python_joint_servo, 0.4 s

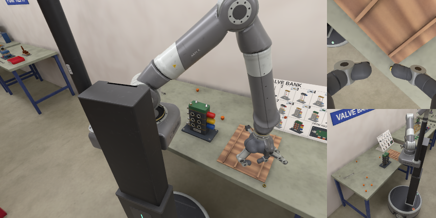R joints 67 46 -5 120 10 18 -31, 195 -418 93, 0 1 -100, 53 -85 -1, 28, tips 0 -27 158, 30 125 157, 0 25 160, -30 124 157. Torso joints 937. Base. Camera -457 -360 860, 71 40 -59, 41 -90 -12
arm.servo_j([1.172, 0.799, -0.095, 2.089, 0.178, 0.317, -0.550])
arm.gripper.move(0.028)
arm.move_thumb(0.000, -0.027, 0.158)
arm.move_index(0.030, 0.125, 0.157)
arm.move_middle(0.000, 0.025, 0.160)
arm.move_ring(-0.030, 0.124, 0.157)
torso.move(0.937)
base.move(0.000, 0.000, 0.000)

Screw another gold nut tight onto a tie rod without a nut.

arm.servo_j([1.272, 0.980, -0.103, 1.892, 0.225, 0.330, -0.519])
arm.gripper.move(0.029)
arm.move_index(0.030, 0.124, 0.157)
arm.move_ring(-0.030, 0.124, 0.158)
